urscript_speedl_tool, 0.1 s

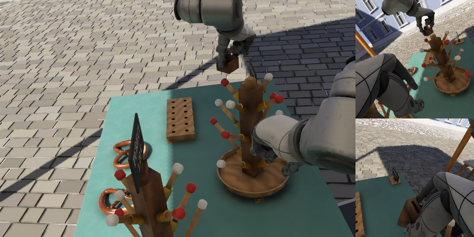R 85 424 920, -24 94 25, 72 0 69, 25, tips 14 20 134, 16 74 136, 7 49 68, -11 46 60. L 128 450 513, 0 96 30, 50 25 -83, 12, tips 15 -31 134, 16 -71 136, 7 -47 80, -11 -44 71. Base. Camera 772, -7 54 84, 99 13 0

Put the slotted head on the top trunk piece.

speedl(in_tool([-0.143, -0.076, -0.158, 0.02, 0.02, -0.08]), a=5) # right
rq_move(230) # right
set_thumb([0.000, 0.000, 0.000]) # right
set_index([0.000, 0.000, 0.000]) # right
set_middle([0.000, 0.000, 0.000]) # right
set_ring([0.000, 0.000, 0.000]) # right
speedl(in_tool([0.000, 0.000, 0.000, 0.00, 0.00, 0.00]), a=5) # left
rq_move(226) # left
set_thumb([0.000, 0.000, 0.000]) # left
set_index([0.000, 0.000, 0.000]) # left
set_middle([0.000, 0.000, 0.000]) # left
set_ring([0.000, 0.000, 0.000]) # left
set_base([0.000, 0.000, 0.00])
